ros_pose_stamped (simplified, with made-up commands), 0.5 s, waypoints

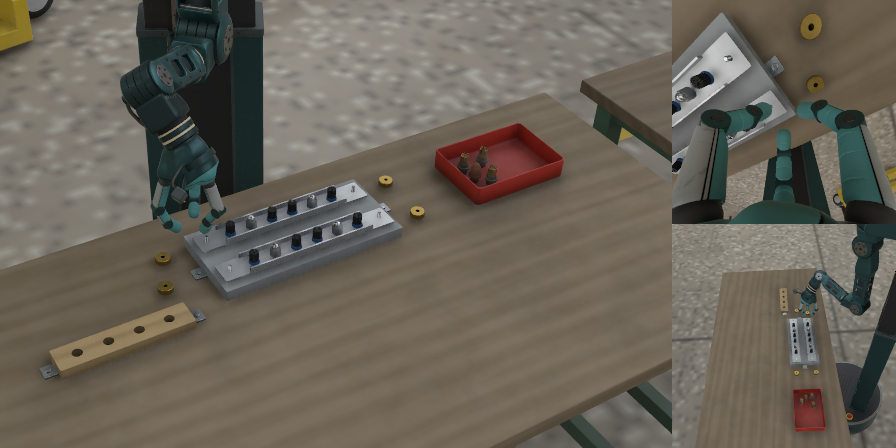R 338 -14 77, 0 1 -100, -60 -80 -1, 34, tips 0 -25 152, 22 13 152, -21 12 152. Base. Camera 1784 60 1229, -77 9 -63, 8 100 4
pose: {position: {x: 0.3380, y: -0.0142, z: 0.0768}, orientation: {x: -0.949, y: 0.316, z: 0.003, w: 0.004}}
gripper: {position: 0.0338}
thumb: {thumb_x: 0.0000, thumb_y: -0.0254, thumb_z: 0.1520}
index: {index_x: 0.0224, index_y: 0.0130, index_z: 0.1518}
middle: {middle_x: -0.0211, middle_y: 0.0122, middle_z: 0.1522}
base: {forward: 0.0000, left: 0.0000, turn_left: 0.000}

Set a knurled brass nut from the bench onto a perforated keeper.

pose: {position: {x: 0.3571, y: -0.0646, z: 0.0496}, orientation: {x: -0.915, y: 0.404, z: 0.000, w: 0.000}}
gripper: {position: 0.0347}
thumb: {thumb_x: 0.0000, thumb_y: -0.0255, thumb_z: 0.1530}
index: {index_x: 0.0226, index_y: 0.0130, index_z: 0.1527}
middle: {middle_x: -0.0222, middle_y: 0.0129, middle_z: 0.1530}
base: {forward: 0.0003, left: 0.0000, turn_left: 0.000}
